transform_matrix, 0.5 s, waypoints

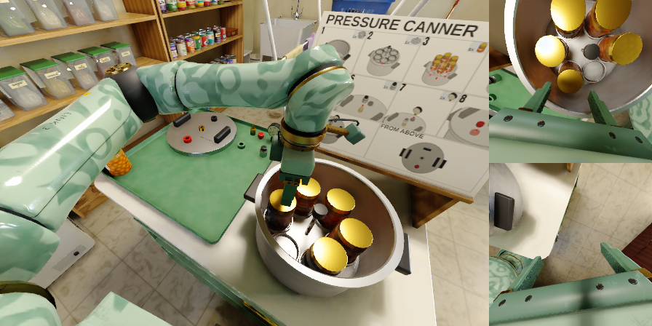R 366 -369 200, 0 1 -100, 42 -91 -1, 110. L 439 25 164, -1 -1 -100, -99 -12 1, 70. Base. Head 21 46. Camera 186 28 473, 65 24 -72, 35 -94 0
right matrix: 0.906 0.423 0.004 0.366 0.422 -0.906 0.010 -0.369 0.008 -0.007 -1.000 0.200; gripper: 0.110
left matrix: 0.122 -0.992 -0.009 0.439 -0.992 -0.122 -0.008 0.025 0.007 0.010 -1.000 0.164; gripper: 0.070
base: 0.000 0.000 0.000
head: 0.358 0.799

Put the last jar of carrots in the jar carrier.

right matrix: 0.906 0.423 0.005 0.366 0.423 -0.906 0.010 -0.369 0.008 -0.007 -1.000 0.200
left matrix: 0.291 -0.957 -0.007 0.438 -0.957 -0.291 -0.002 0.119 0.000 0.007 -1.000 0.192
